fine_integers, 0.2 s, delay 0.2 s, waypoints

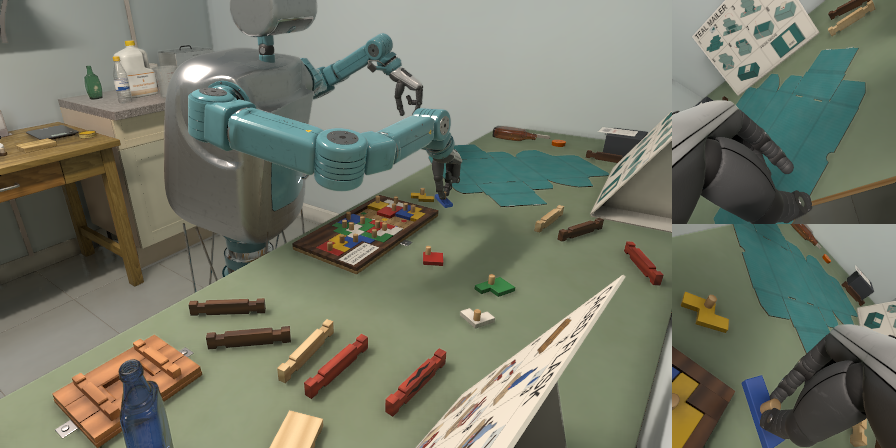R 552 56 862, 1 0 -100, 42 91 0, 1, tips 15 34 124, 16 57 126, 7 44 68. L 381 440 974, 0 0 -100, -100 0 0, 12, tips 15 -27 125, 15 -66 126, 6 -44 74. Base. Camera 657 -1071 1310, -30 85 -43, 95 32 -3
55154,5641,86163,6686,30539,-21,148,1483,3372,12420,1628,5681,12552,657,4359,6797,38069,43958,97356,22202,-22207,25,1235,1517,-2742,12478,1507,-6598,12553,615,-4355,7435,0,0,0

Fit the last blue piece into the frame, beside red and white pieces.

47492,82,85919,-1377,31316,-103,73,1563,3774,12301,1665,5194,12396,649,4349,6863,38059,43970,97358,22212,-22209,9,1279,1531,-2721,12481,1489,-6620,12542,654,-4388,7464,0,-1,1
